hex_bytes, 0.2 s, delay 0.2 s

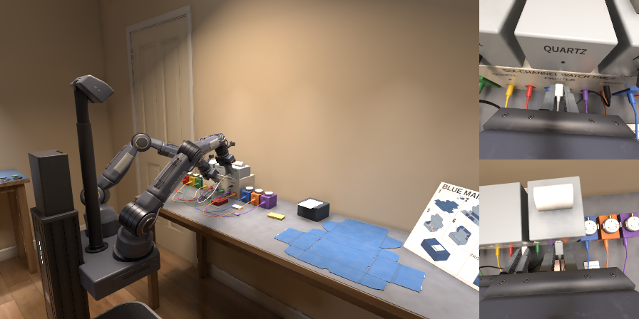R -52 385 1542, 29 89 35, 77 0 -64, 16. L -135 462 1611, 45 72 53, 76 0 -65, 16. Base. Camera 560, 0 20 98, 100 -1 0

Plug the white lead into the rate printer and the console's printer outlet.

8087FF7F580780B803FFF800800800800800800FF98047FF800
